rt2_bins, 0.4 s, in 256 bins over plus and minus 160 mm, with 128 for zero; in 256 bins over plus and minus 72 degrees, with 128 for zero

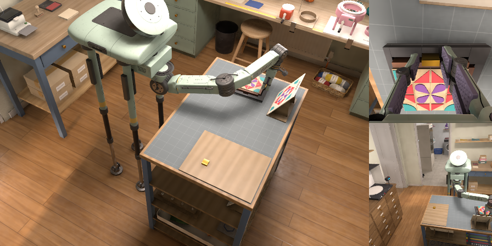R 707 387 52, -9 -1 -100, 10 -99 0, 37. Base. Camera 1055 -1203 1455, -32 57 -75, 86 51 2

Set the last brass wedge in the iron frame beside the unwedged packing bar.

0 128 123 138 128 128 130 177 128 128 128
